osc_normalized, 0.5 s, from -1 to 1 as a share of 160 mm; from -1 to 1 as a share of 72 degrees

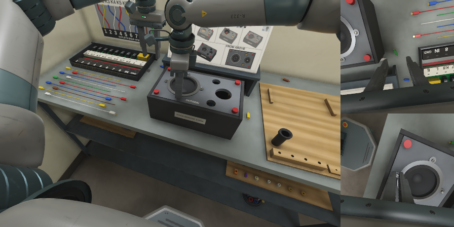R 521 139 947, -1 0 -100, 97 24 -1, 7. L 685 320 980, 0 0 -100, 0 100 0, 50. Base. Camera 128 28 1321, 60 22 -77, 34 -94 0

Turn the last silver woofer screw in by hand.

[-0.004, -0.002, -0.001, -0.001, 0.004, -0.820, 1.00, 0.000, 0.000, 0.000, 0.000, 0.000, 0.000, 0.21, 0.000, 0.000, 0.000]
